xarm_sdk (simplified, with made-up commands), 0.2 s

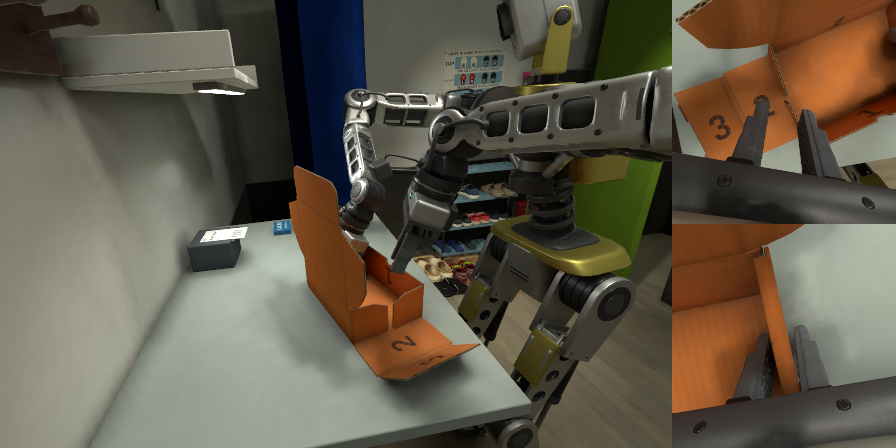R 498 -77 22, 49 -5 -87, 18 -97 16, 20. L 422 161 159, 32 -18 -93, -40 -92 4, 27. Base. Camera 617 599 412, -20 -91 -36, -97 24 -7
right.set_servo_cartesian([497.9, -77.2, 21.9, 169.4, -27.7, 15.6])
right.set_gripper_position(154)
left.set_servo_cartesian([422.4, 160.6, 158.5, 177.8, -21.7, -22.9])
left.set_gripper_position(209)
base.move(0.0, 0.0, 0.0)

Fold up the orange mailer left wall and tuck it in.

right.set_servo_cartesian([499.0, -80.0, 12.3, 168.6, -29.2, 15.8])
right.set_gripper_position(136)
left.set_servo_cartesian([428.8, 179.9, 163.4, 169.0, -26.0, 1.5])
left.set_gripper_position(116)
base.move(-0.1, 0.0, 0.0)
